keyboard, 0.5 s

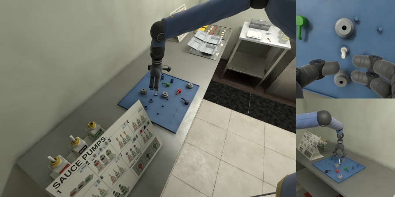R 52 632 689, 0 100 -1, -22 -1 -98, 20, tips 0 -22 159, 15 20 160, -15 20 160. Base. Camera 729, 0 74 67, 100 -1 0

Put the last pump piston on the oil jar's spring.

> d2 f2 w2
